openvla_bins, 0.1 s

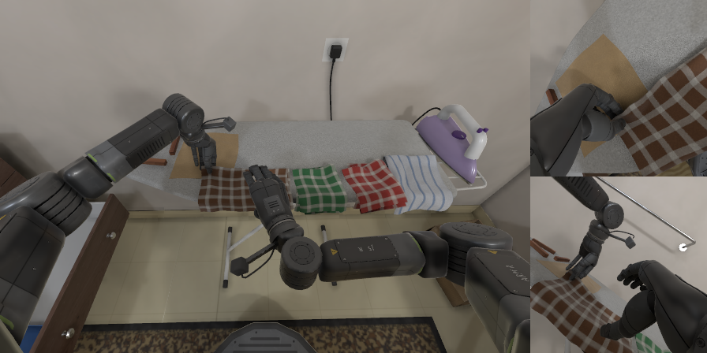R -29 40 579, -26 -7 96, -24 -96 -13, 81, tips 14 -1 124, 21 95 125, 4 95 125, -13 95 122, -27 93 108. L -171 -20 718, -2 89 46, -4 46 -88, 0, tips 16 -49 122, 21 -63 125, 4 -64 124, -12 -60 122, -27 -63 109. Base. Head 0 49. Camera 1439, 0 -65 -76

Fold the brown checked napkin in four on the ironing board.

120 136 130 138 123 129 213 128 128 128 128 128 128 128 128 128 128 128 128 128 128 128 128 128 128 128 128 128 1 128 128 128 128 128 128 128 128 128 128 128 128 128 128 128 128 128 128 128 128
